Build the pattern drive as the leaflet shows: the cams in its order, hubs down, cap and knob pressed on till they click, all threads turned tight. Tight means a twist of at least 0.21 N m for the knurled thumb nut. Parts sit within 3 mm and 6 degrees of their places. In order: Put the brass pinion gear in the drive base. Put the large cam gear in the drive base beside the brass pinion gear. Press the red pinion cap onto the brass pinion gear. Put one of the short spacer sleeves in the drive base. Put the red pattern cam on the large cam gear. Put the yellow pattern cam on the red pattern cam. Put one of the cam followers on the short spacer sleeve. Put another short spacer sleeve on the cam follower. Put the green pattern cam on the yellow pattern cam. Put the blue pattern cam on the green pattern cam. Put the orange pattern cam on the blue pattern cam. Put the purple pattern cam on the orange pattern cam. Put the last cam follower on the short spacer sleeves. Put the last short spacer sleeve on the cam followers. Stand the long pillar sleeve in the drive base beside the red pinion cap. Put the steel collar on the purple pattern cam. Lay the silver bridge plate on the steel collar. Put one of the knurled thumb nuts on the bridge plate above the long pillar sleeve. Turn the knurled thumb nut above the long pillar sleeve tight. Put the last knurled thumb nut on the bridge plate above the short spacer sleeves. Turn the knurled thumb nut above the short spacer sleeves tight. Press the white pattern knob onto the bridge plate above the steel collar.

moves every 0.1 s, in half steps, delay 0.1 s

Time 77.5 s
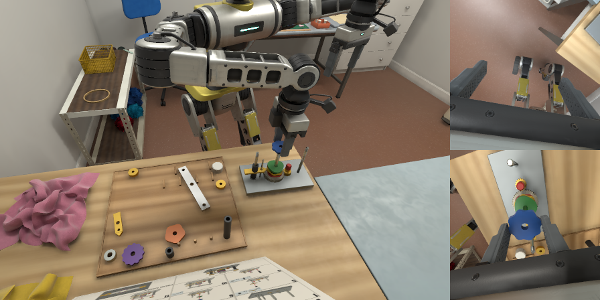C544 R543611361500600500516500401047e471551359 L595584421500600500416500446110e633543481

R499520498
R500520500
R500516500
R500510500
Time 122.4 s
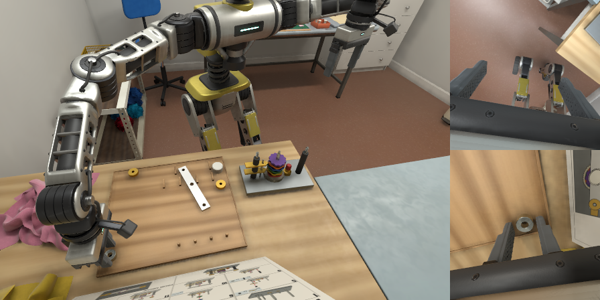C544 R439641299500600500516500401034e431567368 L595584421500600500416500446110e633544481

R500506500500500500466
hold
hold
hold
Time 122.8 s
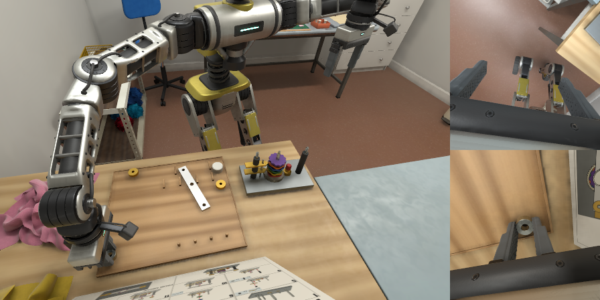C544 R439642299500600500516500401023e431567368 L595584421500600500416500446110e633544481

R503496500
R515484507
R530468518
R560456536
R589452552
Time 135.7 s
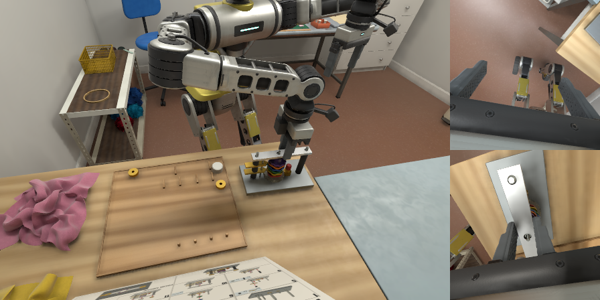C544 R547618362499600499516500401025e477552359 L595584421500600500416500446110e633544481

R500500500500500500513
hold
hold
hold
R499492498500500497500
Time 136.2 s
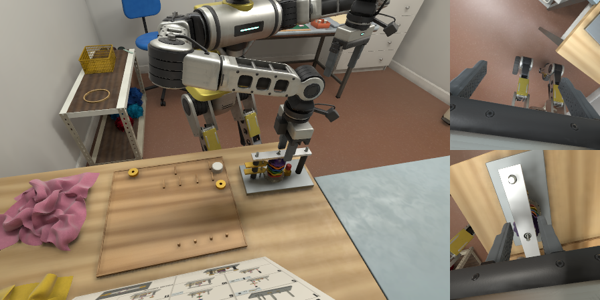C544 R547618362499600499516500401038e477552359 L595584421500600500416500446110e633544481

R494474499
R475460496
R436456486
R404468475
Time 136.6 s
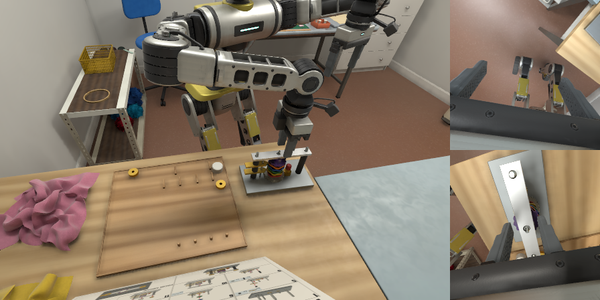C544 R543612361500600499516499401038e469549359 L595584421500600500416500446110e633544481

R383496470
R379528471500500500503
R384552475
R399570476e414532527
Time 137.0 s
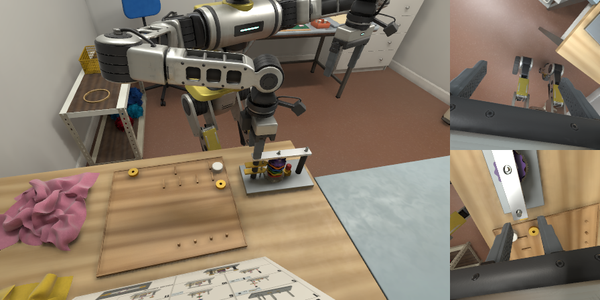C544 R518613355501600499516499401041e443554363 L595584421500600500416500446110e633544481

R420588481e440530523
R445590488501500502500
R471574494
R490550497
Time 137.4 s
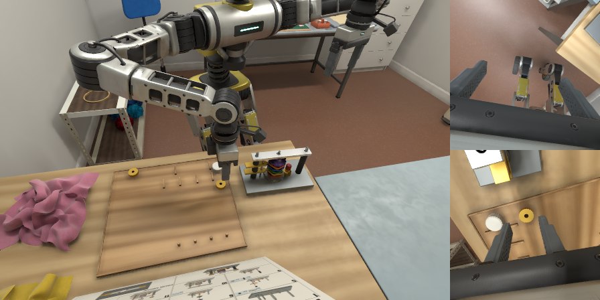C544 R503631351500600500516500401041e434560366 L595584421500600500416500446110e633544481

R497522500
R500506500
hold
hold
R500510500
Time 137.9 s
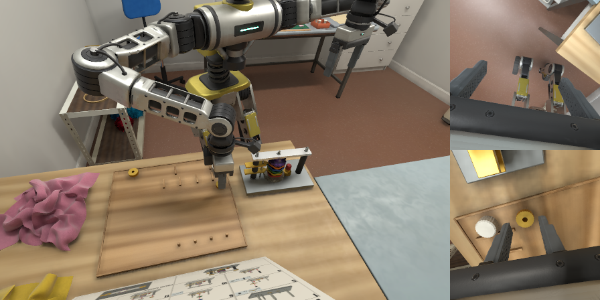C544 R502636351500600500516500401041e435561366 L595584421500600500416500446110e633544481

R500522500
R500524500
R500520500
R502516499
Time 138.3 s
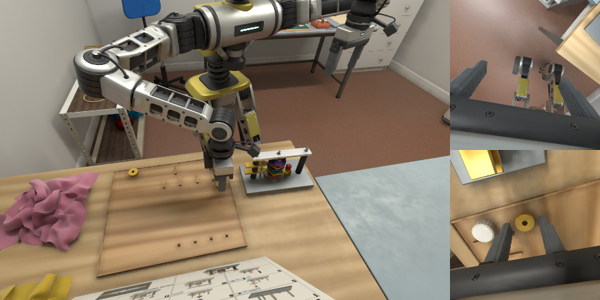C544 R502639351500600500516500401041e435562366 L595584421500600500416500446110e633544481

R502510499
R500506500
R500502500500500500460
hold
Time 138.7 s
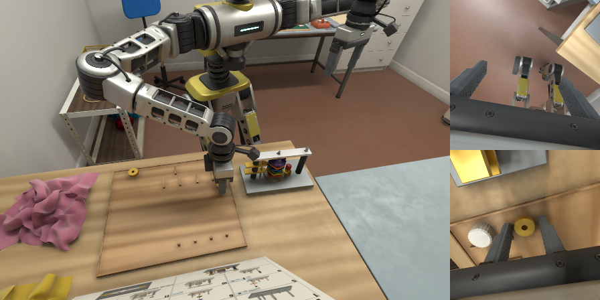C544 R502642351500600500516500401041e436563365 L595584421500600500416500446110e633544481

hold
hold
R500496500
R501478502
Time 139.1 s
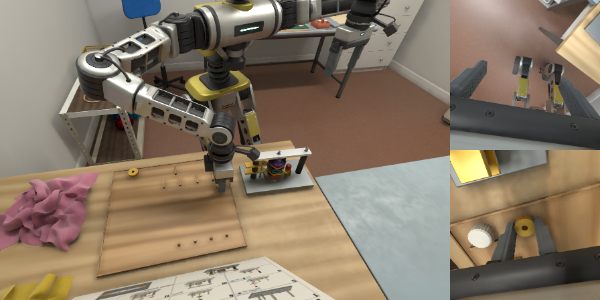C544 R503642351500600500516500401028e436563365 L595584421500600500416500446110e633544481

R504456502500498500500
R514426502500480500500
R526404506500458500500
R544404510500434500500e529460489
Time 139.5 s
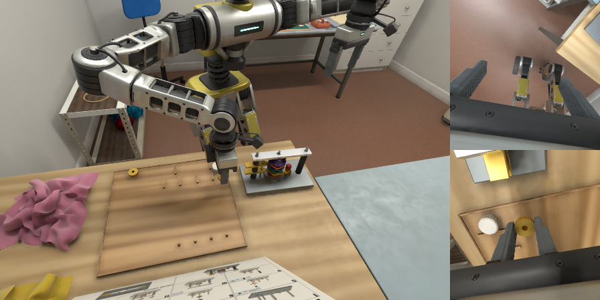C544 R506627351500600499532499405028e436559366 L595584421500600500416500446110e633544481

R555416512501416502500
R563434512501408502500
R566448514500406500500
R569460514500406500500
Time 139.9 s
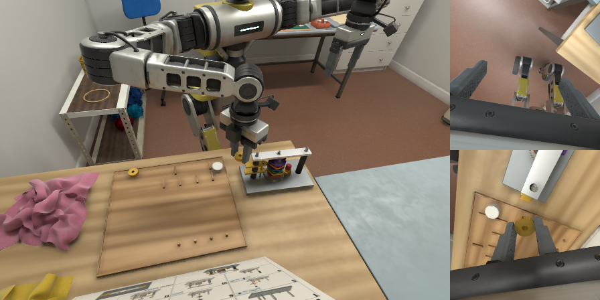C544 R517613354500600500579500438028e444553363 L595584421500600500416500446110e633544481

R570466516500406500500e567482487
R576474517502406499500e572482491
R582478518502406499500
R594486519500408500500
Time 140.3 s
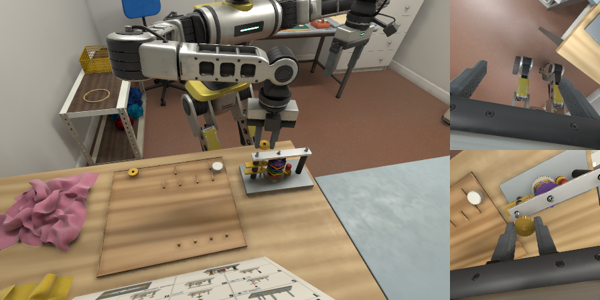C544 R533606357500600500600500505028e459549360 L595584421500600500416500446110e633544481

R605494523499414498500
R611504524499438498500
R604514522499466498500
R572526515499486498500
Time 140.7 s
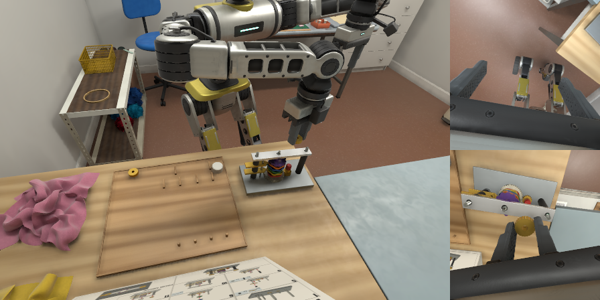C544 R556605362500600500583500556028e481549360 L595584421500600500416500446110e633544481

R537532508
R513522501
R503508500500500500500
hold
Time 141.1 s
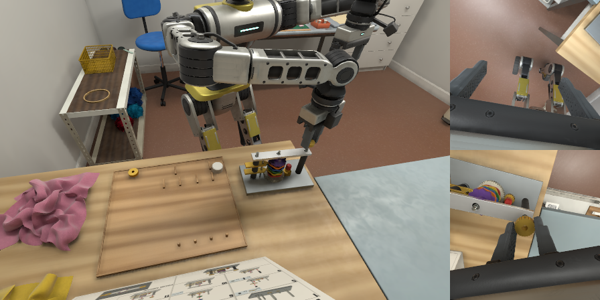C544 R564610364500600500581500559028e491552362 L595584421500600500416500446110e633544481

hold
R499502498
R500506500
R500510500
R500514500
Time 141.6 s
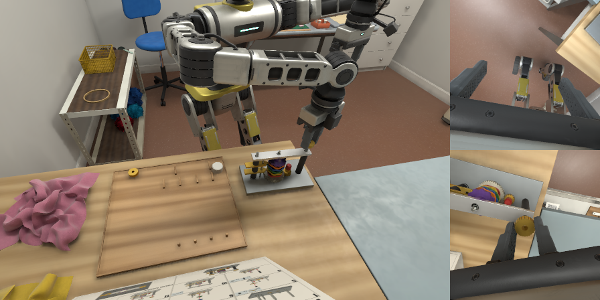C544 R564611364500600500581500559028e491553362 L595584421500600500416500446110e633544481

hold
hold
hold
R500506500
R500512500500506500500
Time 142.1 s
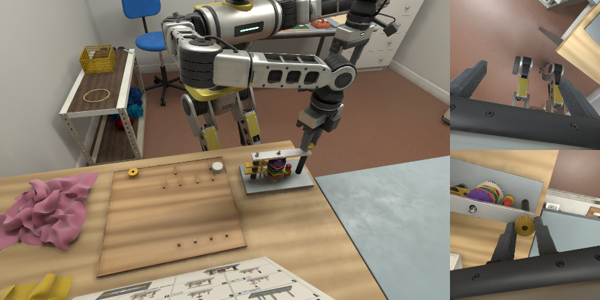C544 R564612364500600500581500559028e491554362 L595584421500600500416500446110e633544481

R500510500500528500500e500498500
R500504500500556500500e501490502
R498500501500586500500
R498500501500608500500
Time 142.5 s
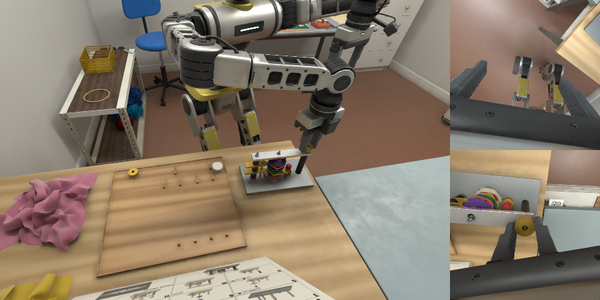C544 R564614364500600500592500540028e492553362 L595584421500600500416500446110e633544481

R500502500500618500500
R500502500500618500500
R500502500500618500500
R500502500500618500500
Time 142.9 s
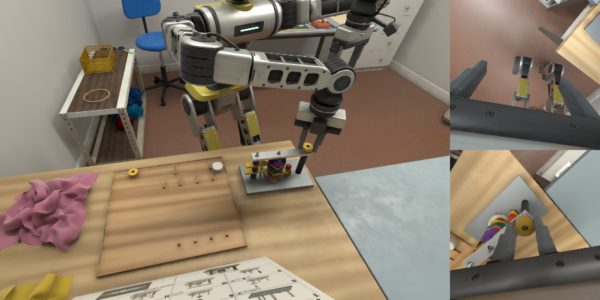C544 R563614364500600500585500448028e492552362 L595584421500600500416500446110e633544481

R500502500500618500500e500486503
R500502500500620500500
R500502500500620500500
R500502500500618500500
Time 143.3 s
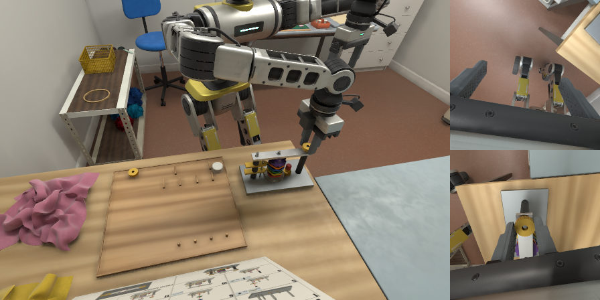C544 R563614364500600500512500401028e492549363 L595584421500600500416500446110e633544481

R500502500500618500500
R500502500500618500500
R500502500500618500500
R500502500500620500500e503482505
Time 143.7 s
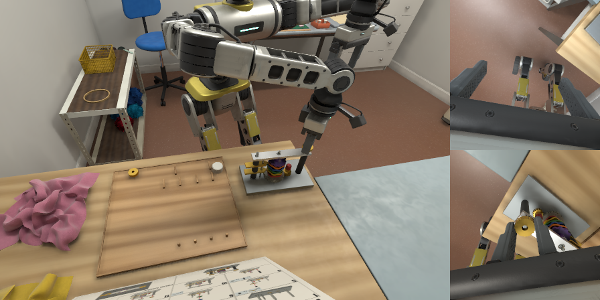C544 R563614364500600500439500421028e492548363 L595584421500600500416500446110e633544481

R500502500500620500500
R500502500500618500500
R500502500500618500500
R500502500500618500500
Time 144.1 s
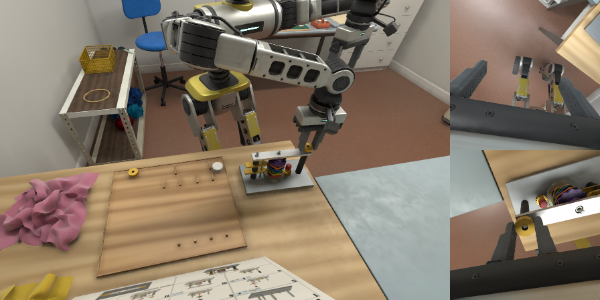C544 R564614364500600500400500498028e493545364 L595584421500600500416500446110e633544481

R500502500500618500500
R500502500500616500500
R500502500500598500500e506482508
R500502500500574500510
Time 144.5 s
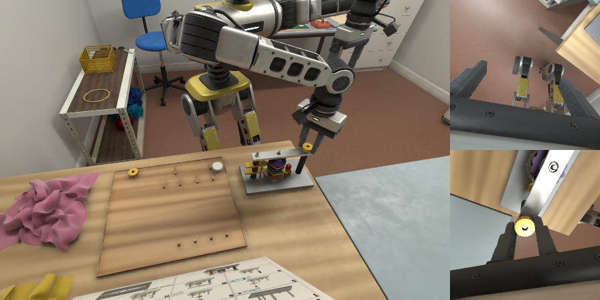C544 R564614364500600500435500576028e493542365 L595584421500600500416500446110e633544481

R500502500500542500500
hold
hold
R500498500500490500500
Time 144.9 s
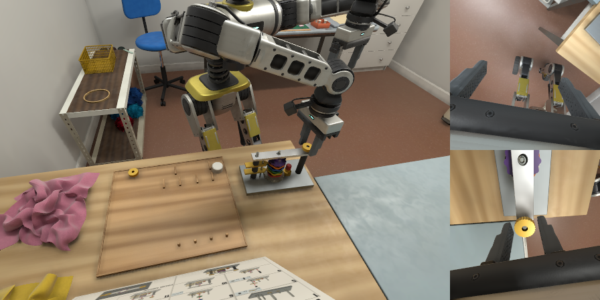C544 R564615364500600500465500594038e494540366 L595584421500600500416500446110e633544481

R500498500500450500500
R500500500500406500500
R499500498500386500500
R499500498500382500500
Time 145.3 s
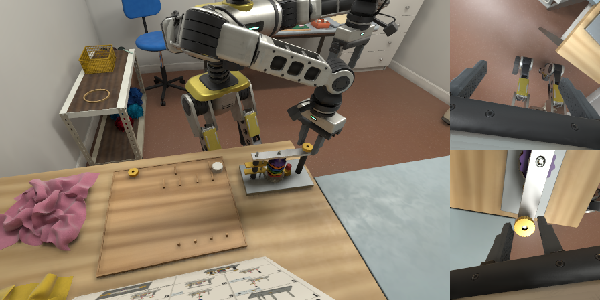C544 R564615364500600500434500575038e494541365 L595584421500600500416500446110e633544481

R500500500500382500500
R500500500500382500500
R500500500500382500500
R500500500500382500500e498510497
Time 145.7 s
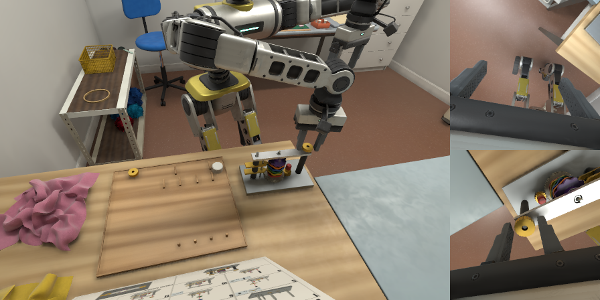C544 R563614364500600500400500496038e493545364 L595584421500600500416500446110e633544481

R500500500500382500500
R500500500499380498500
R500500500500380500500
R500502500500382500500
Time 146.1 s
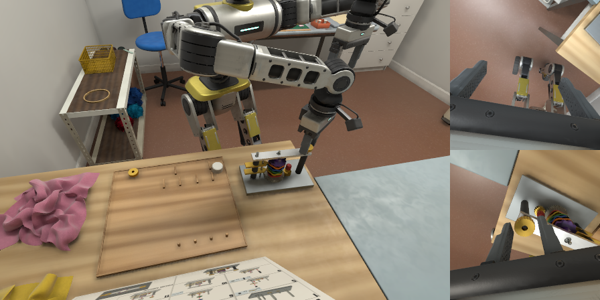C544 R563614364500600500441500419038e492548363 L595584421500600500416500446110e633544481

R501500502500382500500e499508498
R500500500500382500500
R500500500500382500500
R500502500500382500500
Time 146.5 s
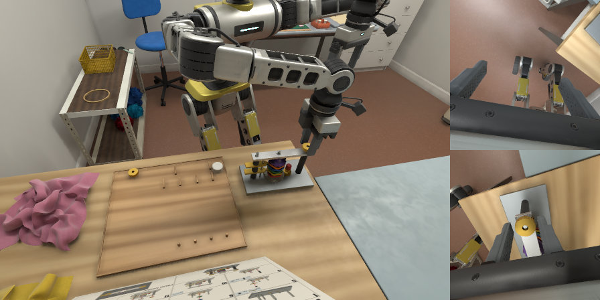C544 R563614364500600500536500407038e492551362 L595584421500600500416500446110e633544481

R500500500500382500500
R500500500500382500500e500500500
R500500500500382500500
R500500500500380500500
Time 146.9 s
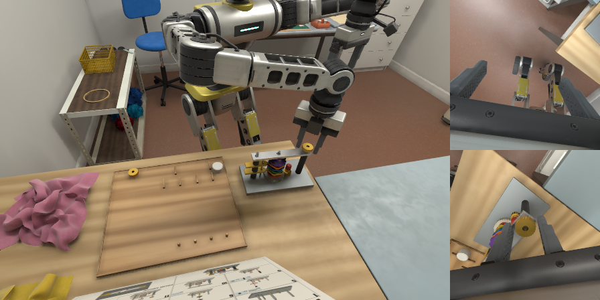C544 R563615364500600500591500459038e492552362 L595584421500600500416500446110e633544481

R500500500500380500500
R500500500500382500500
R500500500500382500500
R500500500500382500500
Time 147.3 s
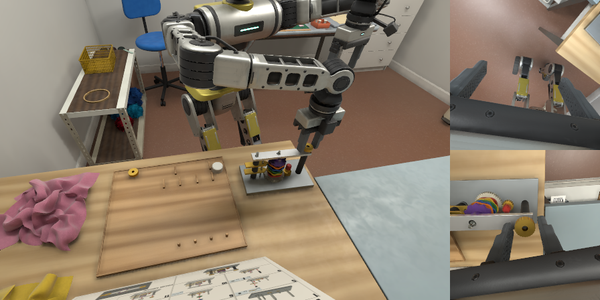C544 R563614364500600500589500546038e491554362 L595584421500600500416500446110e633544481

R500500500500388500500
R500500500500400500462
R500500500500438500500
hold
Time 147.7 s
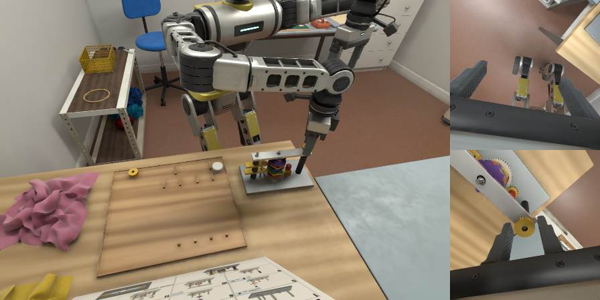C544 R564614364500600500526500597036e491556362 L595584421500600500416500446110e633544481

hold
hold
hold
R500500500500546500500e501488502
R500502500500592500500
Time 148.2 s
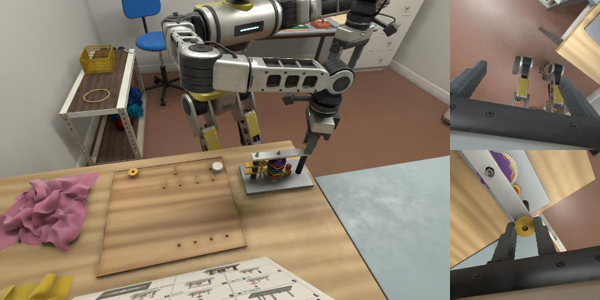C544 R563614364500600500521500598027e491555362 L595584421500600500416500446110e633544481

R500502500500612500500
R500502500500618500500
R500502500501618502500
R500502500501618502500
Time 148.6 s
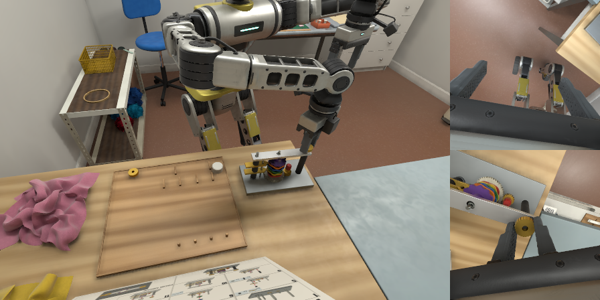C544 R564614364501600500581500558027e491554362 L595584421500600500416500446110e633544481

R500502500500618500500
R500502500500620500500
R500502500500620500500e501490502
R500502500500618500500
